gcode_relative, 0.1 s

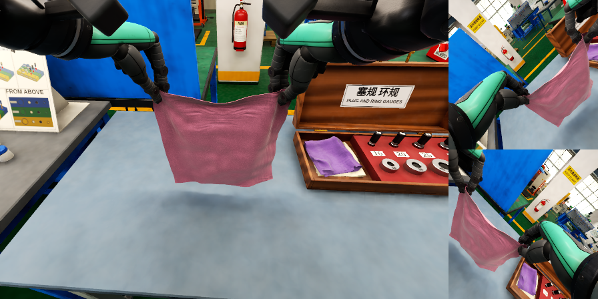R 440 -65 284, 25 7 -97, 92 30 26, 0, tips 16 44 122, 24 53 125, 6 52 123, -11 43 56, -22 42 51. L 443 140 284, 25 -8 -97, -92 29 -26, 0, tips 15 -42 126, 24 -51 126, 9 -51 127, -10 -43 56, -22 -42 51. Base. Head 4 36. Camera 149 6 444, 72 6 -70, 7 -100 -1

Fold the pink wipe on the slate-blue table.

T1 G91 G1 X0.6 Y-0.5 Z-1.2
T2 G91 G1 X0.6 Y0.0 Z-1.1
